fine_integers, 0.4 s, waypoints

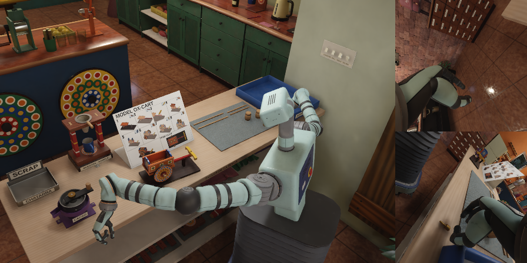R 223 -669 841, 4 -1 -100, 60 80 2, 11, tips 14 22 90, 15 56 92, 5 37 63. L 500 626 996, -40 0 -92, -15 -99 6, 9, tips 12 -24 104, 13 -55 105, 6 -37 62. Base. Camera -123 1178 2088, 36 -71 -60, -88 -48 4
22289,-66868,84059,9804,29360,20,1147,1392,2240,9037,1451,5631,9154,513,3664,6253,50018,62614,99630,30335,-2472,-6303,897,1205,-2402,10413,1293,-5459,10505,569,-3660,6195,0,0,0

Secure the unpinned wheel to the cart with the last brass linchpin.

22099,-67301,82889,10129,29373,-121,1121,1400,2209,9022,1457,5565,9116,508,3732,6237,49977,62733,99568,30323,-2476,-6293,922,1203,-2494,10347,1317,-5573,10503,564,-3652,6198,-12,2,3
